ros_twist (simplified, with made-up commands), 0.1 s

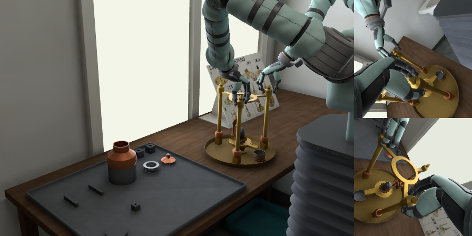R 393 -93 249, 0 -1 -100, 87 50 0, 28, tips 13 19 105, 20 59 105, 6 61 106. L 393 89 248, 0 0 -100, 10 99 0, 29, tips 12 -18 104, 21 -60 106, 5 -59 105. Base. Camera -377 1195 698, 65 -67 -36, -72 -70 0

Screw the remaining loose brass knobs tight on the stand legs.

right_twist: {linear: {x: 0.000, y: 0.000, z: 0.000}, angular: {x: -0.02, y: -0.01, z: 2.00}}
right_gripper: {position: 0.033}
right_thumb: {thumb_x: 0.000, thumb_y: 0.000, thumb_z: 0.000}
right_index: {index_x: 0.000, index_y: 0.000, index_z: 0.000}
right_middle: {middle_x: 0.000, middle_y: 0.000, middle_z: 0.000}
left_twist: {linear: {x: 0.007, y: -0.008, z: 0.002}, angular: {x: 0.02, y: 0.01, z: 1.92}}
left_gripper: {position: 0.033}
left_thumb: {thumb_x: 0.000, thumb_y: 0.000, thumb_z: 0.000}
left_index: {index_x: 0.000, index_y: 0.000, index_z: 0.000}
left_middle: {middle_x: 0.010, middle_y: 0.008, middle_z: -0.001}
cmd_vel: {linear: {x: 0.000, y: 0.000}, angular: {z: 0.00}}
